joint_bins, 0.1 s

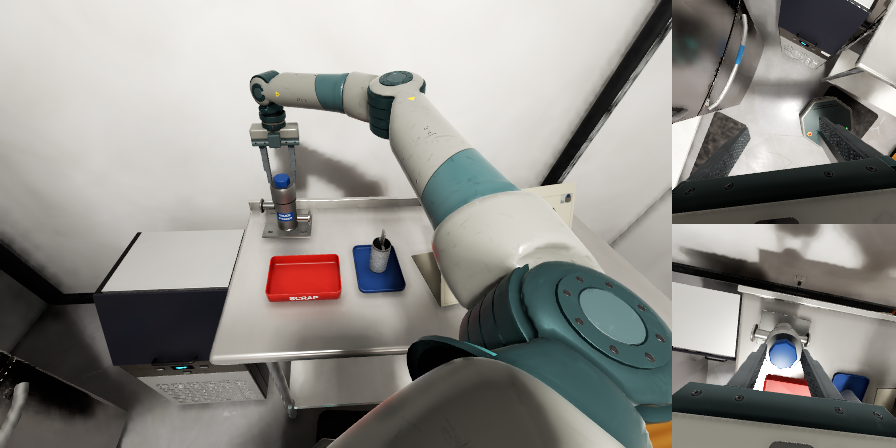R joints 96 36 -103 58 -79 85 -124, 749 -336 1141, 0 0 -100, -56 -83 0, 62. L joints -10 118 24 140 -66 77 -125, 352 395 1255, 5 1 -100, -3 -100 -2, 128. Torso joints 859. Base. Head -40 44. Camera 103 -12 1594, 56 -48 -68, -64 -77 2

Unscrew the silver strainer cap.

129 128 125 128 130 127 170 124 128 128 128 128 128 128 128 255 128 128 128 128 128 128
